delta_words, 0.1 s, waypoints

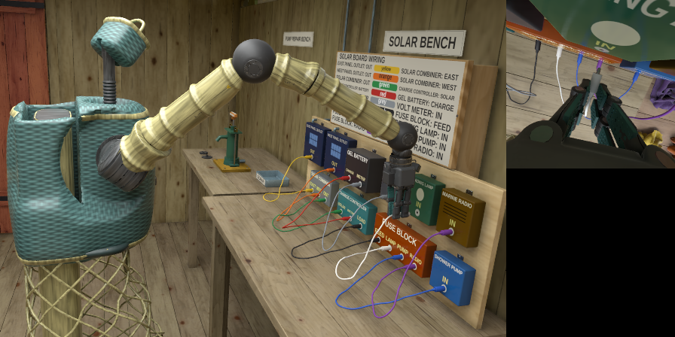R 465 469 1362, 9 100 3, 29 0 -96, 13. Base. Camera 726, 1 26 97, 100 -5 0

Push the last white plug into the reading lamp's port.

R right 12 away 10 close 13 B500500500
